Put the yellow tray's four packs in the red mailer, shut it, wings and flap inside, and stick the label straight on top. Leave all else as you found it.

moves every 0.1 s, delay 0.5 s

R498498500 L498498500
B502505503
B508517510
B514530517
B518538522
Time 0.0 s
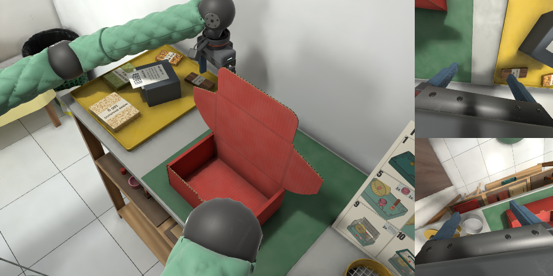C550 R504647292500600500441500581110e448584179 L506662438500600500441500581110e392657460

B518538523
B516533520
B510521513
hold
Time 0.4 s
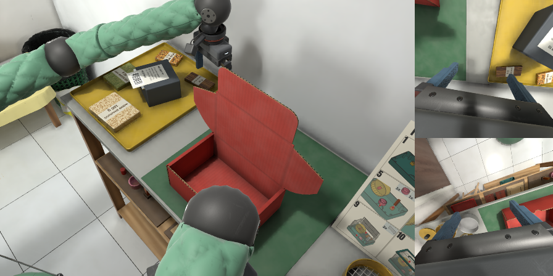C550 R503647305500600501438499579110e450583192 L500661450500600501438499579110e385657470

hold
L500498498
hold
hold
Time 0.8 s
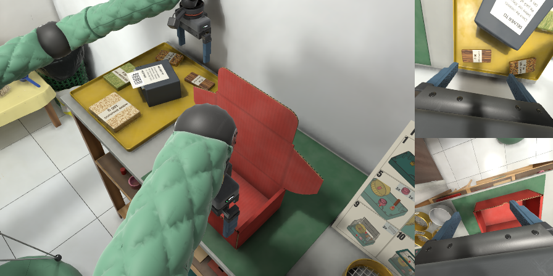C550 R499646332500600499434501575110e452585212 L488662477500600499434500575110e373657487

hold
hold
hold
hold
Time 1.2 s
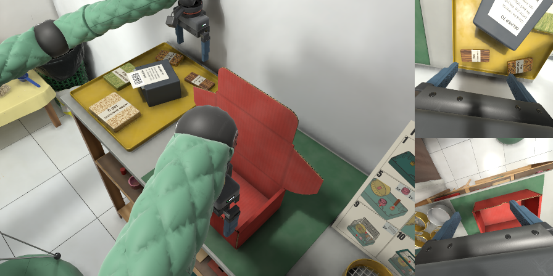C550 R500647330500600500434499575110e453585212 L488661475500600501434499575110e373657488

hold
R499494501501497500460 L494492501500500499485e499491502
R502489501501493500460e505501504 L489484499501500498500e491481507
R508483501503488499460e508505504 L476479497502499497500e477472517
